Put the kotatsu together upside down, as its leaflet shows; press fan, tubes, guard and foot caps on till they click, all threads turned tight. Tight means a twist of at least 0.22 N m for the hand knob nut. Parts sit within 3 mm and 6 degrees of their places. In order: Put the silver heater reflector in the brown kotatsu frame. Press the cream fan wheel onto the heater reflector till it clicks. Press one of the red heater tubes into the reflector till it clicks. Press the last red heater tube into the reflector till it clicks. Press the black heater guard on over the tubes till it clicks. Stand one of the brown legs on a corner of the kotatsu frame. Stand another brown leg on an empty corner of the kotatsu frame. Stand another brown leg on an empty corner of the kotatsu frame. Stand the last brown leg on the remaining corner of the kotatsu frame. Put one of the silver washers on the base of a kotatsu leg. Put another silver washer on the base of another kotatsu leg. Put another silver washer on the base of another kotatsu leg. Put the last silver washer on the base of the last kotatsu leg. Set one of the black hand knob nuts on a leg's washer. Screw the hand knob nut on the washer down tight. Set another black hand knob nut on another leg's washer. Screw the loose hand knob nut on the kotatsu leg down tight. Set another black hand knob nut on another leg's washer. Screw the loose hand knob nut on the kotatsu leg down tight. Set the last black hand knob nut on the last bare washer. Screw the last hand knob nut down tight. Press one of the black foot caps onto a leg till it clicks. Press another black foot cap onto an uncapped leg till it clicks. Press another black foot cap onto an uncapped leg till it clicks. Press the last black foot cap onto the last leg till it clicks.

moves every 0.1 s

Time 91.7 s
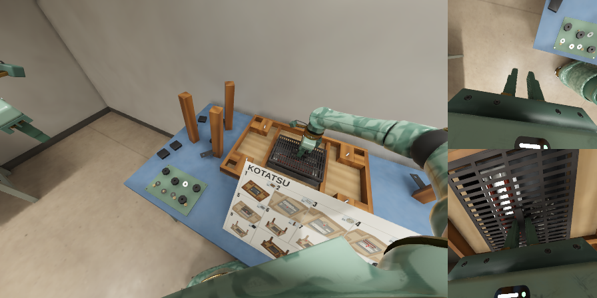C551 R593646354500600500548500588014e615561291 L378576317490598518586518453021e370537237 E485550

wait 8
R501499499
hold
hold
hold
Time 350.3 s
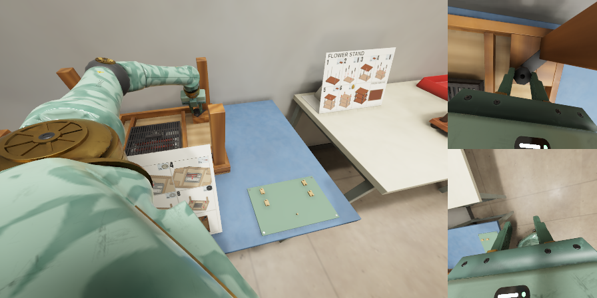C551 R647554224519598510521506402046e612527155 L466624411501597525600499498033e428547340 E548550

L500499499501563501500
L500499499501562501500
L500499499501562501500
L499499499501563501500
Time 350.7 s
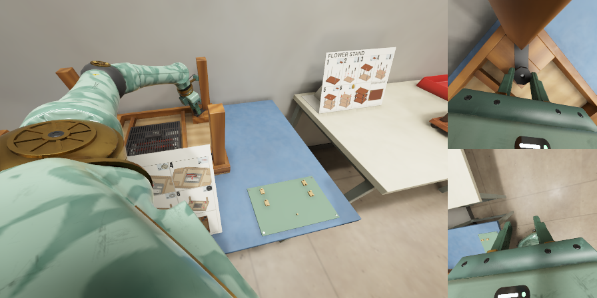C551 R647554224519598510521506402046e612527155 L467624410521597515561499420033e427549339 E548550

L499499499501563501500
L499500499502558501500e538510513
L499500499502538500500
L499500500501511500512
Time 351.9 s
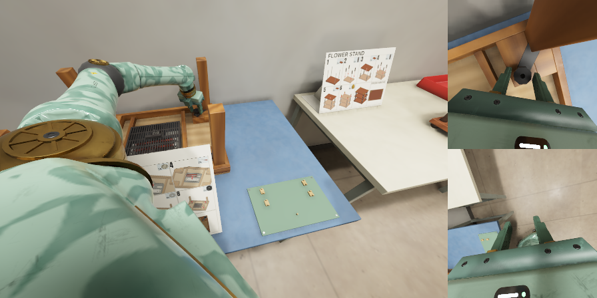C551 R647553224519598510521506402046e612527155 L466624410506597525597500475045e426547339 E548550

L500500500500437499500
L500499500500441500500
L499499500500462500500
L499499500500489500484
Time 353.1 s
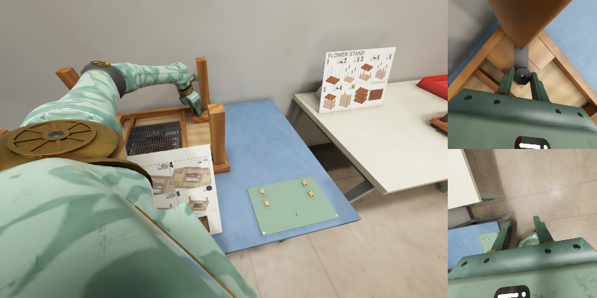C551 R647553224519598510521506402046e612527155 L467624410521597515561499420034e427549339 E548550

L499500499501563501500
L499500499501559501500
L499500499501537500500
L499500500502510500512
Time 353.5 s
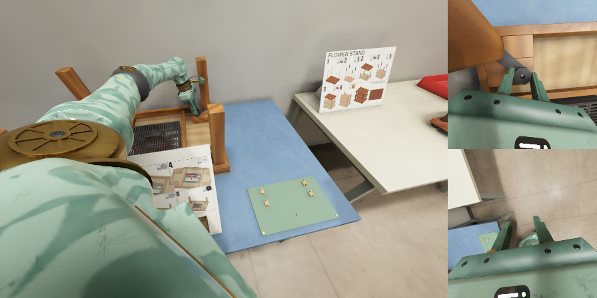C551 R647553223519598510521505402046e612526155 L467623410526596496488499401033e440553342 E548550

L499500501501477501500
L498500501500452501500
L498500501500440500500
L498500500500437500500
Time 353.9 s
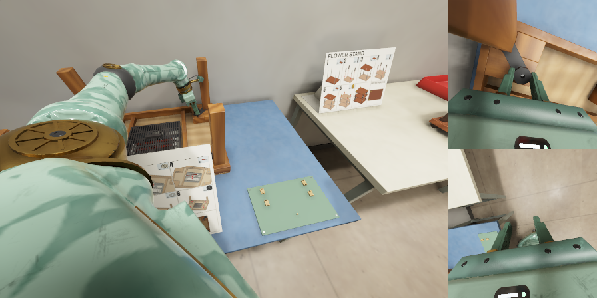C551 R647553224519598510521506402046e612527156 L467624411523597510540500408035e430550340 E548550

L499500500500436499500e484488494
L500499500500436499500
L500498500500437499500
L500500500499438499500
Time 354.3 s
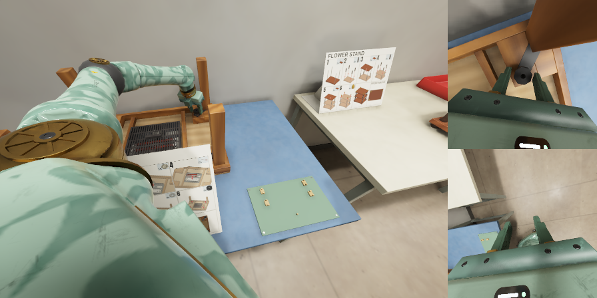C551 R647553224519598510521506402046e612527155 L466624411506597525597500475045e427547339 E548550

L499500500499437499500
L499499500500440500500
L500498499500462500500
L500499499500489500483
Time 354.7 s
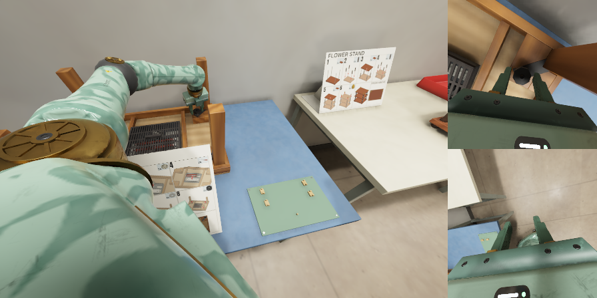C551 R647554224519598510521506402046e612527155 L466624411487597523587500549045e434547342 E548550

L499500499500522500500
L500500500500548500500e481496493
L500500500501560500500
L500500500501563500493
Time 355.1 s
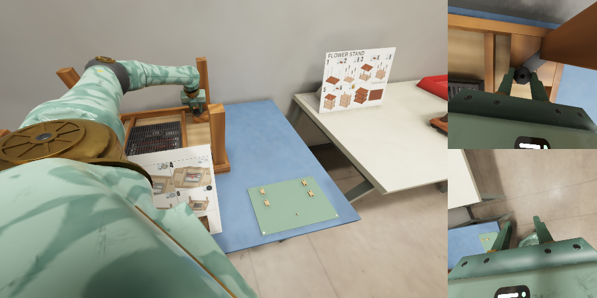C551 R647553224519598510521506402046e612527155 L466624411501597526600500498033e428546340 E548550

L500500500501563501504
L500500499501564501500
L500500499501562501500
L500500499501561501500
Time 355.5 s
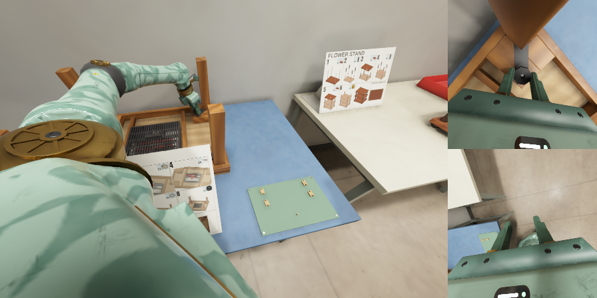C551 R647553224519598510521506402046e612527155 L467624410521597515560499420033e427548339 E548550

L499500499501562501500
L499500499501559501500
L499500499502538500500
hold
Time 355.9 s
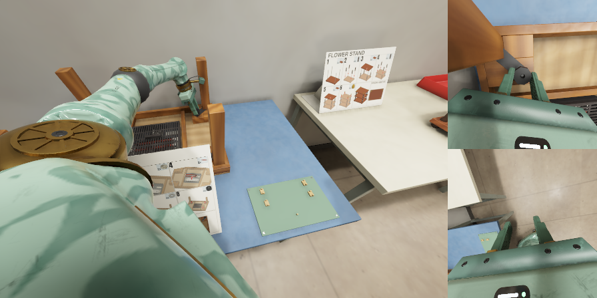C551 R647553223519598510521505402046e612526155 L466624410526596496489499401033e440553342 E548550

hold
hold
L499500500500475501512e479490496
L499500501500451501500
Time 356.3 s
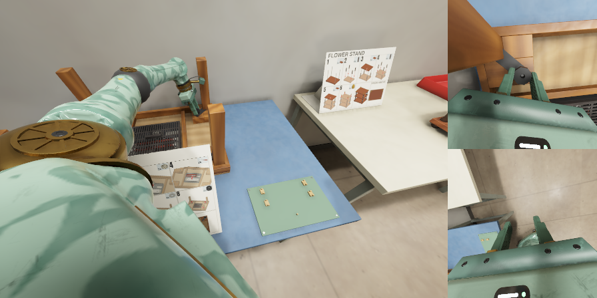C551 R647554224519598510521506402046e612527155 L467624410526597499499500400042e437552342 E548550

L499500500500438500500
L499499500500437499500
L500498500500438499500
L500499500500437499500
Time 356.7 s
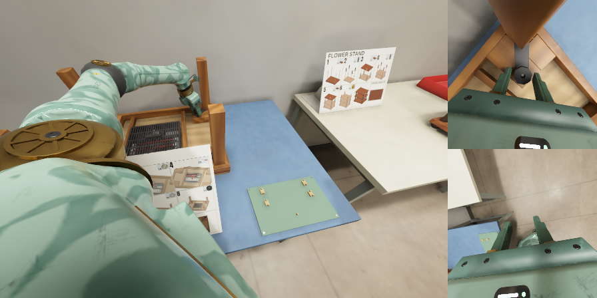C551 R647554224519598510521506402046e612527155 L466624410516597519576500435045e426547339 E548550

L500499500500437499500
L499500500500436499500e512496506
L499500500500437500500
L499499500500442500500
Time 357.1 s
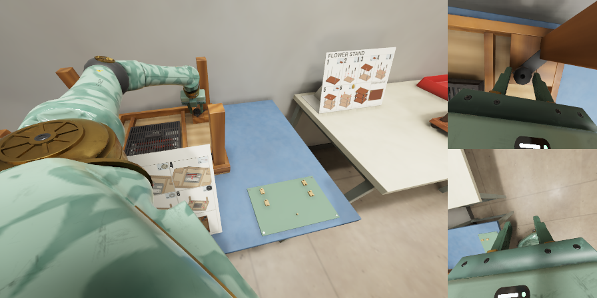C551 R647553224519598510521506402046e612526155 L466624411495597526598500519045e430546340 E548550

L499499499500461500500
L499499500500488500484
L499500500500522500500
L500500500500548500500
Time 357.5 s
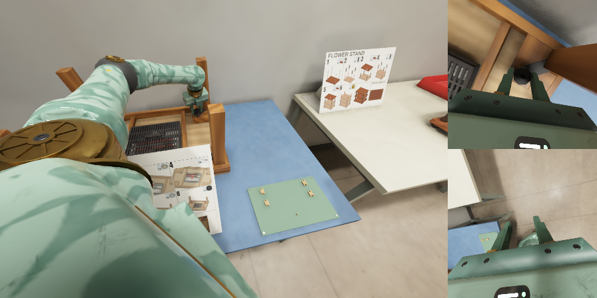C551 R647553224519598510521506402046e612526155 L466624411490597524592500540035e433546341 E548550

L501500499500561500500
L501500499500564500500
L500500499500563501500
L500500499500563501490
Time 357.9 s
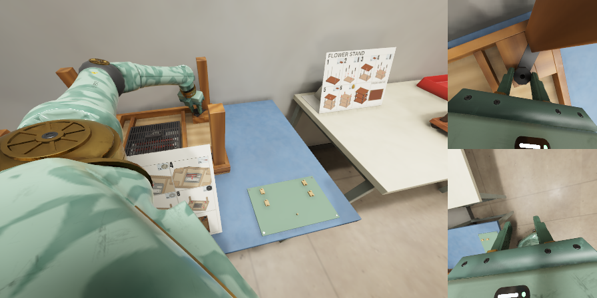C551 R647553224519598510521506402046e612527155 L467624410512597523589500455034e426547339 E548550

L500500499501563501500e509503504
L500500499501562501500
L499500499501562501500
L499500499501558501500
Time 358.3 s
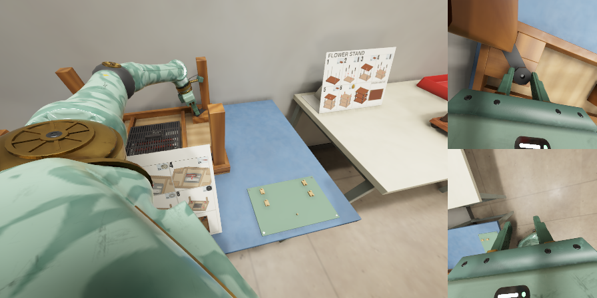C551 R647553224519598510521506402046e612526155 L467624410526597504520499402034e433550341 E548550

L499500499501538500500
L499500499501511500511
L499500500501478501500
L499499502501452501500
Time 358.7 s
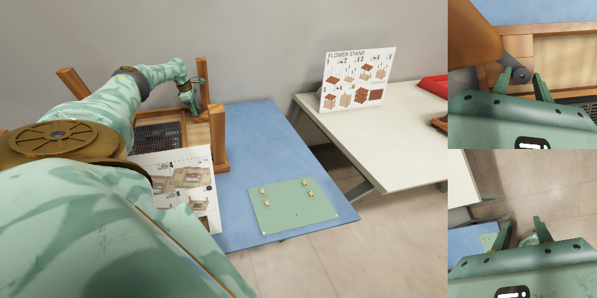C551 R647553224519598510521506402046e612527155 L467624410525597499499499400045e437552342 E548550

L499499501501439500500
L500499500500437499500
L500499500500438499500e486488494
L500499500500437499500
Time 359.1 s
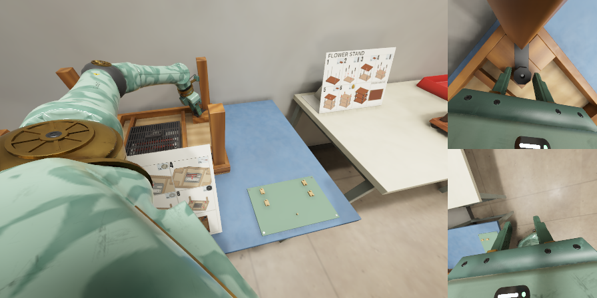C551 R647553224519598510521506402046e612527155 L467624410516597520577500436045e426547339 E548550

L499499500500437499500
L499500500500437499500
L499499500500438499500
L499499500500441499500
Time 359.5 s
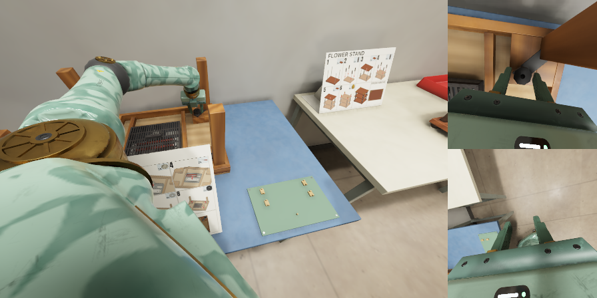C551 R647554224519598510521506402046e612527155 L466624410495597525598500520045e430546340 E548550

L499499500500462500500
L500500500500489500483
L500500499500522500500
L500500500500548500500
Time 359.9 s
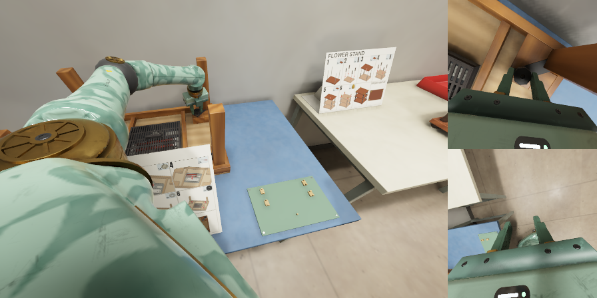C551 R647554224519598510521506402046e612527155 L466624411488597523588500547035e433547341 E548550

L500500499500561500500
L500499499500563500500
L500499499500563501490e492499497
L500499499501562501500
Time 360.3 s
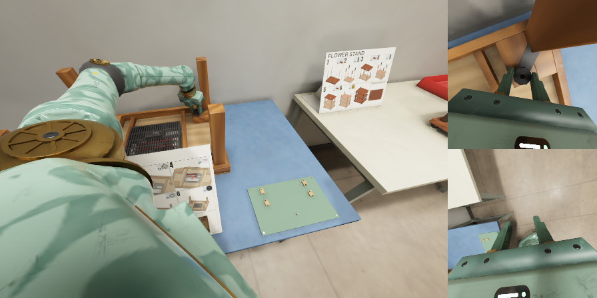C551 R647553224519598510521506402046e612527155 L467624410512597522589500454035e426547339 E548550

L500499499501562501500
L500499499501563501500
L499499499501562501500
L499500499501558500500
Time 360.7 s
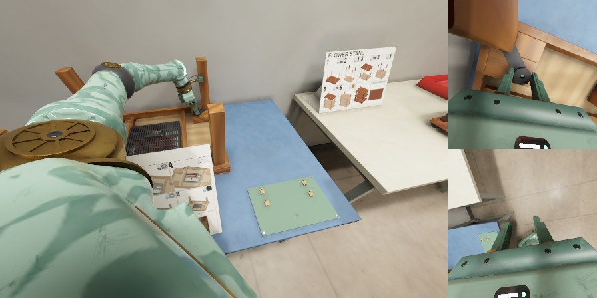C551 R647553223519598510521506402046e612526155 L467624410525597504520499402035e433550341 E548550

L499500499501538500500
L499500499502515500500
hold
hold
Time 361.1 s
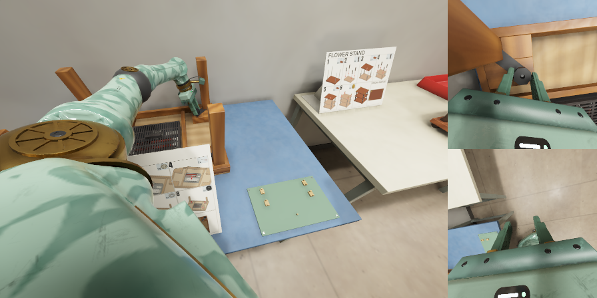C551 R647553223519598510521506402046e612526155 L467624410526596496486499401035e440553343 E548550

L499499500500475501510
L499500501500450501500e464484490
L499499501500438500500
L499499500500438499500
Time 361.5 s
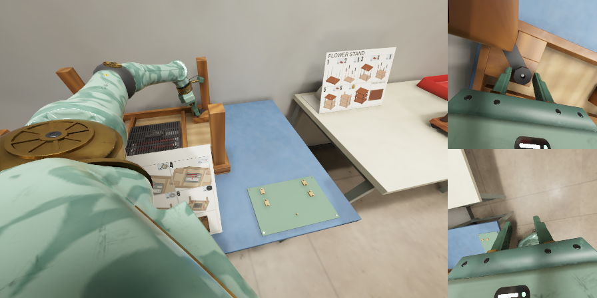C551 R647553224519598510521506402046e613527155 L467624410523597510542500409045e430549340 E548550

L500499500500438499500
L499500500500437499500
L499499500500437499500
L499499500500437499500
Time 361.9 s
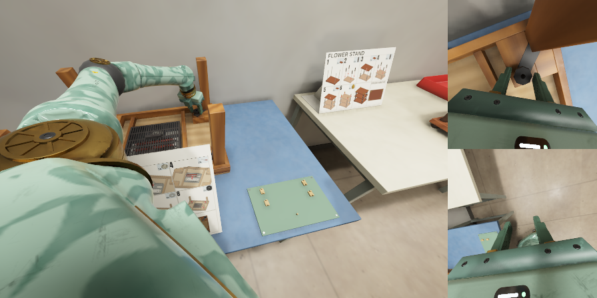C551 R647553224519598510521506402046e612527155 L466624411507597525597500475045e427547339 E548550

L499500500500437500500e519498508
L499500500500440500500
L500499500500461500500
L500499499500489500484
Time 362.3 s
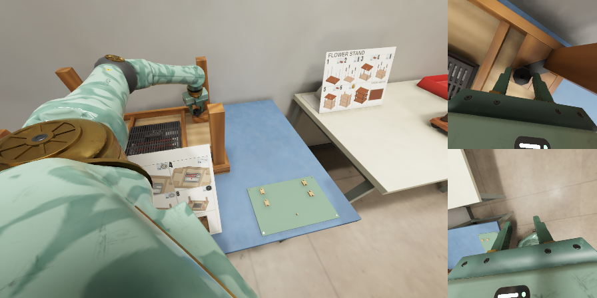C551 R647553223519598510521506402046e612526155 L466624410487597523587500549045e434546342 E548550

L499499499500522500500
L501499500500548500500
L501499500500561500500
L501499499500564500500
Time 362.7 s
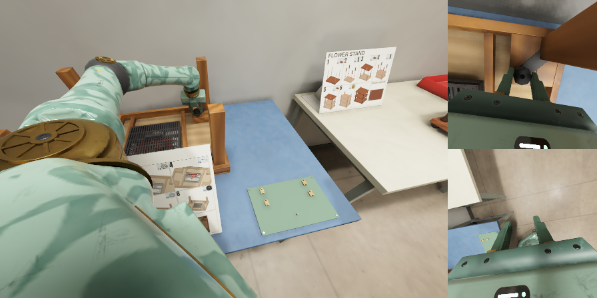C551 R647553223519598510521506402046e612526155 L466624411501597525600500497035e428546340 E548550

L501499499501562500490
L500499499501563500500e500502501
L500499499501563501500
L500499499501562501500
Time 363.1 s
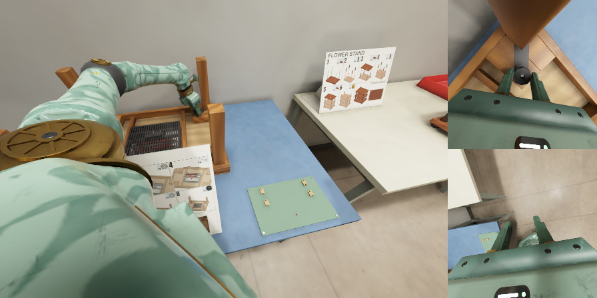C551 R647553223519598510521506402046e612526155 L467624410521597515560499420035e428548339 E548550

L500499499501562501500
L500499499501559500500
L500499499501538500500
L500499499502511500510
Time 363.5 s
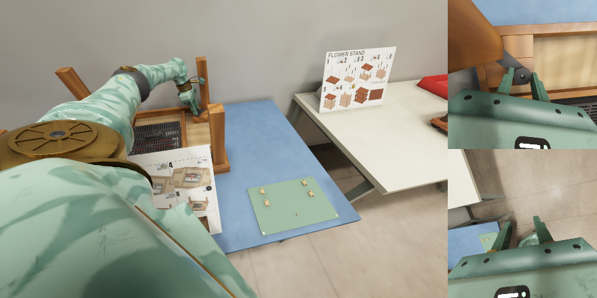C551 R647553223519598510521505402046e612526155 L467624410526597496489499401035e440553342 E548550

L500499500501478500500
L499499501501452500500e464485492
L498499501500439500500
L499500500500438500500
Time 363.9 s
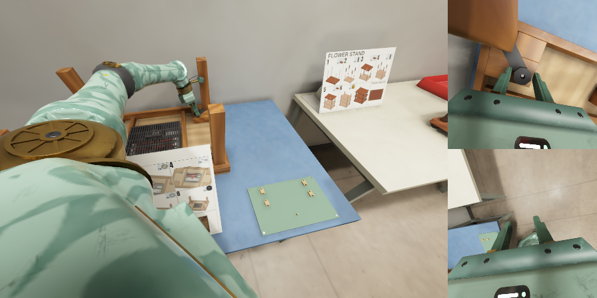C551 R647553224519598510521506402046e612527155 L467624410523597510541500409045e430549340 E548550

L500499500500437499500
L500499500500438499500
L498499500500438499500
L499499500500437499500
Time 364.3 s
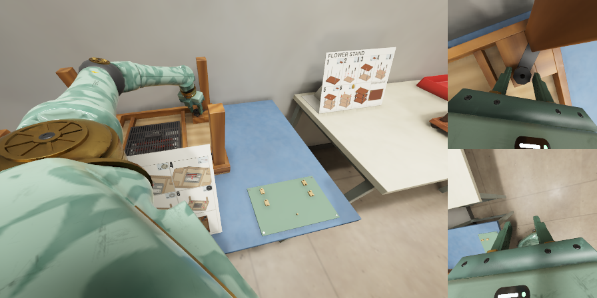C551 R647553224519598510521506402046e612527155 L466624410506597525597500475045e427546339 E548550

L499500500500438499500e520497509
L499500500500441500500
L499499500500461500500
L499499499500488500484
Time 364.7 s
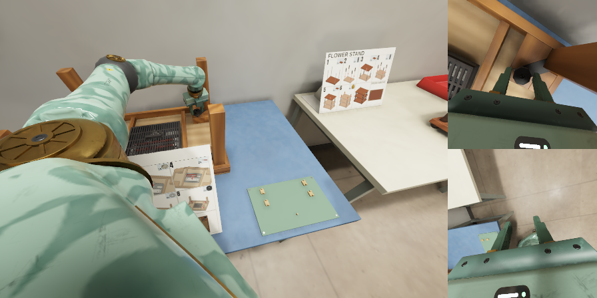C551 R647554224519598510521506402046e612527155 L466625410487597523587500549045e435546342 E548550

L499499500500522500500
L500499500500548500500
L501499500500561500491
L501499499500563500500
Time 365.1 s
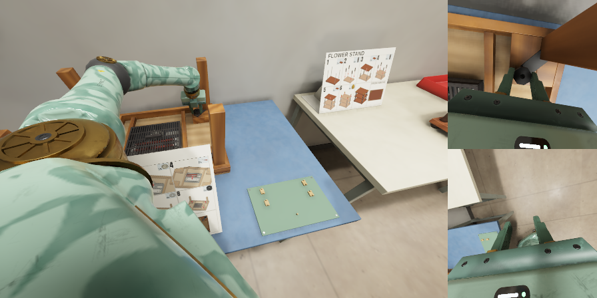C551 R647554224519598510521506402046e612527155 L466625411501597525600500498033e429546340 E548550

L501499499501563500500
L500499499501563500504
L500499499501563500500
L500499499501563501500e518507507
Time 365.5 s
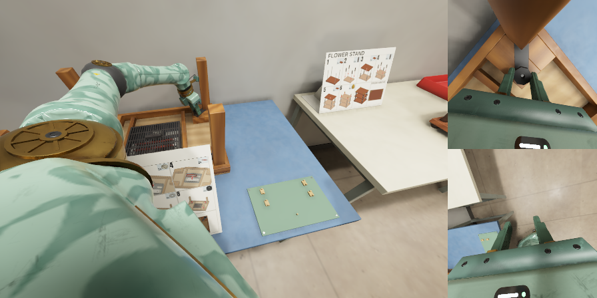C551 R647554224519598510521506402046e612527155 L467625410521597515560499420032e427548339 E548550

L500499499501562501500
L500499499501559501500
L500499499501537500500
L500499499501514500500
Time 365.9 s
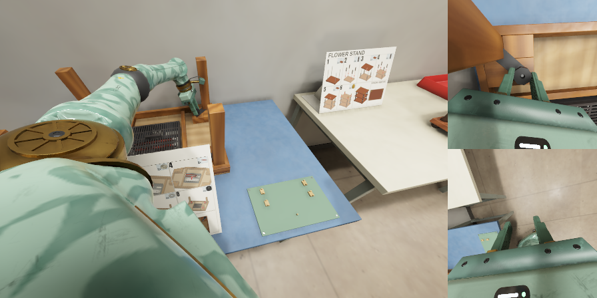C551 R647553223519598509521505402046e612526155 L467624410526597496489499401033e440553342 E548550

L500499499501503500500
hold
hold
hold
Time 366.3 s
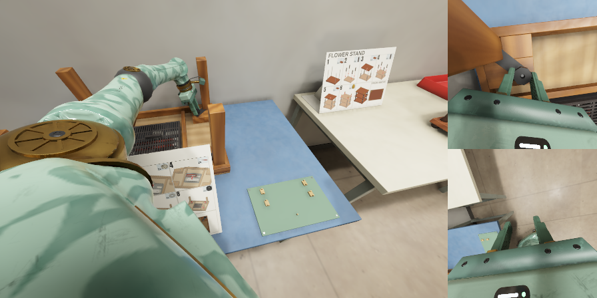C551 R647553224519598510521505402046e612526155 L467624410526597495486499401033e441553343 E548550

L499499500501475500512
L499499501501450500500
L499499501500438500500e463483488
L500499500500437499500
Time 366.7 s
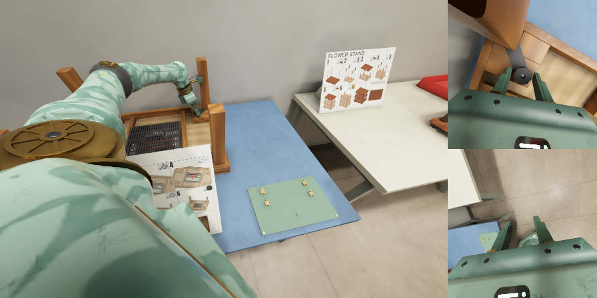C551 R647553224519598510521506402046e613527155 L467624410523597510542500409045e430549340 E548550

L500500500500438499500
L499499500500438499500
L499499500500438499500
L499499500500437499500
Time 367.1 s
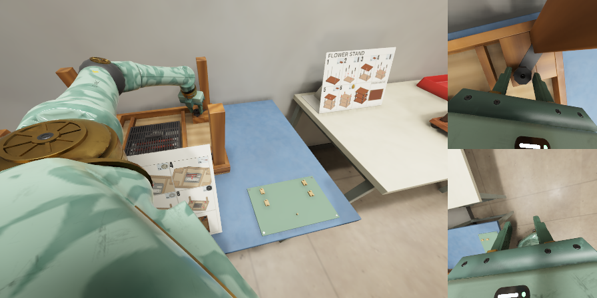C551 R647553224519598510521506402046e612527155 L466624410504597526599500486045e427546339 E548550

L499500500500437500500e521497509
L499500500499441500500
L500498500500461500500
L499499499500489500484
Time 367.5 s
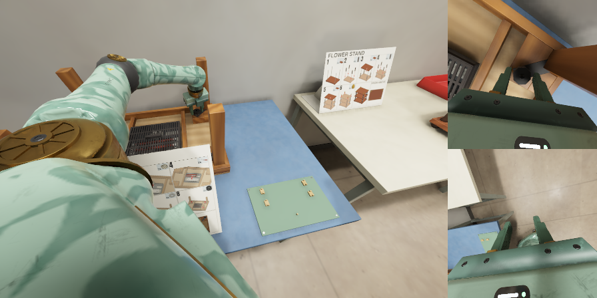C551 R647554224519598510521506402046e612527155 L466624410487597522586500550045e435546342 E548550

L499499500500522500500
L500500500500548500500
L501500500500561500500
L501500499500563500500
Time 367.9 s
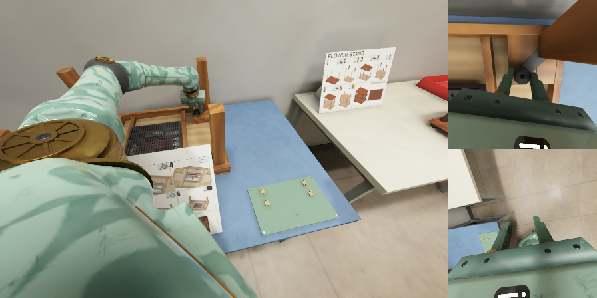C551 R647553224519598510521506402046e612527155 L466625411503597525599500487034e429546340 E548550

L501500499500563500490
L500500499500562500500
L500500499501563500500
L500500499501562500500e518506507
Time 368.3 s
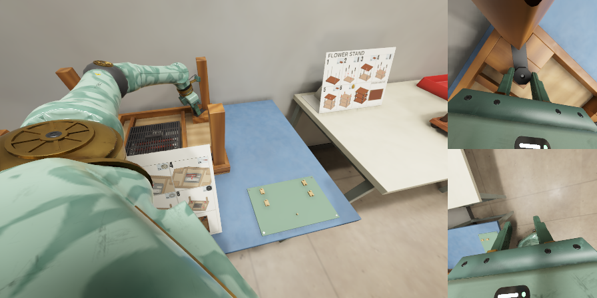C551 R647553224519598510521506402046e612527155 L467624410523597513551499414034e427548339 E548550

L500500499501563500500
L500500499501558501500
L500500499501538501500
L500500499501510501511
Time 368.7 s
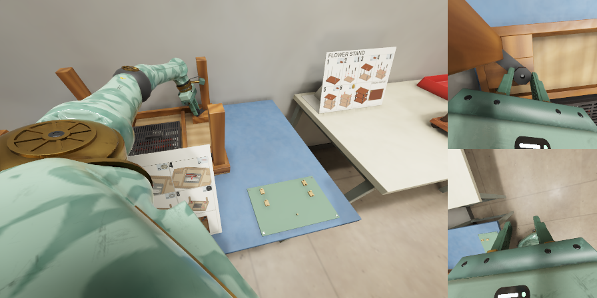C551 R647554224519598510521505402046e612527155 L467624410526597496487499401034e440553343 E548550

L499500500501478500500
L499500501501452500500
L498499501500439500500
L500498501500438499500
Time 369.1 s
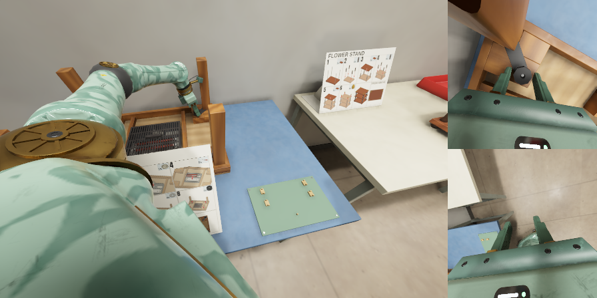C551 R647553224519598510521506402046e612527155 L467625410522597513551500414045e430549340 E548550

L500499501500438499500e486489494
L499499500500437499500
L499499500500437499500
L499500500499437499500
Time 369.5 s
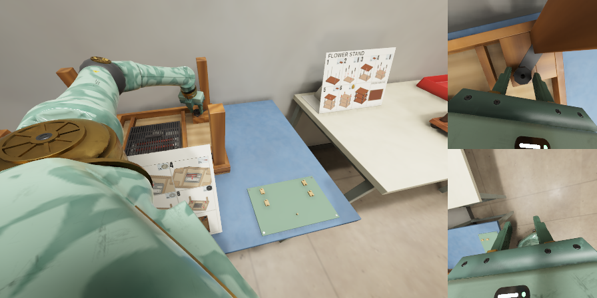C551 R647554224519598510521506402046e612527155 L467625411504597526599500486045e427546339 E548550

L499500500499438500500
L499499500500442500500e523499509
L500499499501462500500
L499499499500488500483
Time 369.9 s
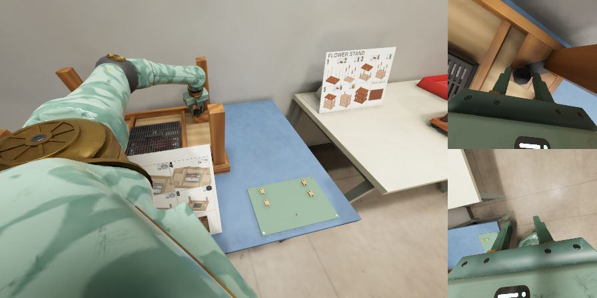C551 R647553224519598510521506402046e612527155 L466625410487596523586500550045e434546342 E548550

L499499500500522500500
L500499500500548500500
L500500500500560500500
L501500500500562500500
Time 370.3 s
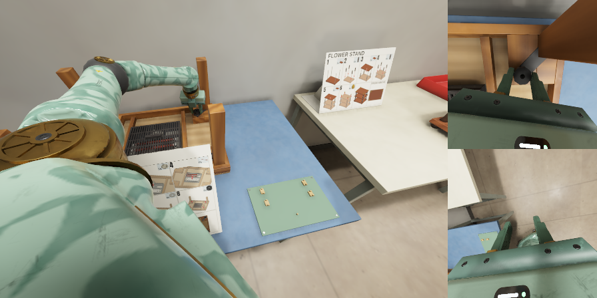C551 R647553224519598510521506402046e612527155 L466625411503597525599500487035e429546340 E548550

L501500499501563500500
L500500499501563500490
L500500499501563500500e508503503
L500500499501563501500
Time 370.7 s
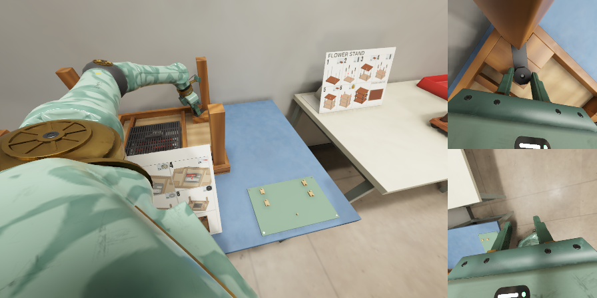C551 R647553224519598510521506402046e612527155 L467625410521597515561499421035e427548339 E548550

L500500499501563501500
L500500499501559501500
L500500499501538501500
hold
